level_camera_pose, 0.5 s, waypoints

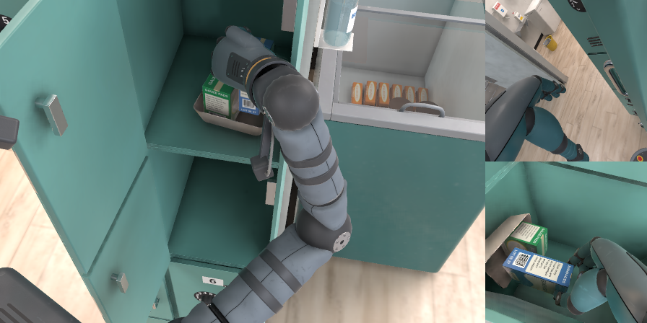R 24 513 595, 33 48 82, -92 -2 38, 19, tips 14 23 124, 15 67 125, 6 46 63, -10 43 56, -22 42 51. L -313 485 297, 0 100 0, 57 0 -82, 96, tips 15 12 123, 21 -106 124, 4 -106 125, -13 -107 122, -28 -104 102. Camera 1957, 1 79 61, 100 -1 0
R506628399533548582408498538019t500500500i500500500m500500500r500500500l500500500 L422621324500600500557500418096t500500500i500500500m500500500r500500500l500500500

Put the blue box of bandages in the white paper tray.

R505636400535548581409498540004t500511497i502488497
